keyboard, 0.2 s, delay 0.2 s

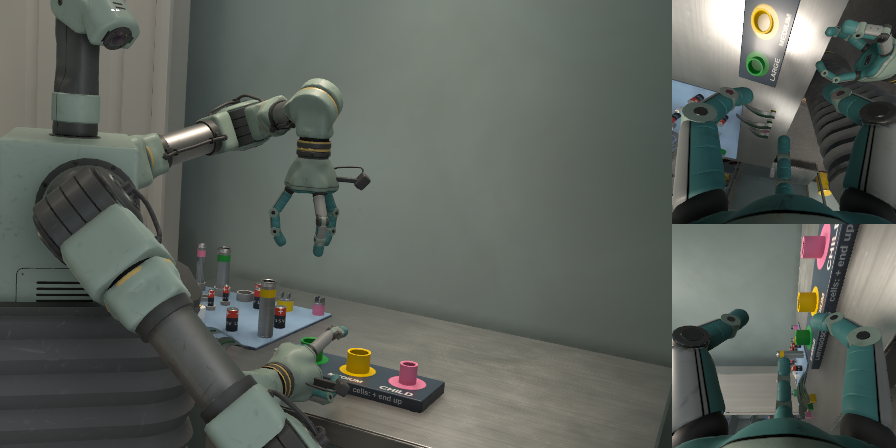R 16 424 1263, 45 0 89, -45 87 23, 76, tips 0 -52 147, 37 21 147, -37 21 147. L -30 250 1367, 1 100 3, 35 2 -94, 84, tips 0 56 147, 41 -24 147, -41 -24 147. Base. Camera 520, 1 16 99, 100 -8 0

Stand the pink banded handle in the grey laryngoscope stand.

R> x22 thumb 0 3 -1 index -11 -6 -3 middle 11 -6 -3 L> a20 f5 w44 q1 x34 thumb 0 -8 0 index -6 4 0 middle 6 4 0
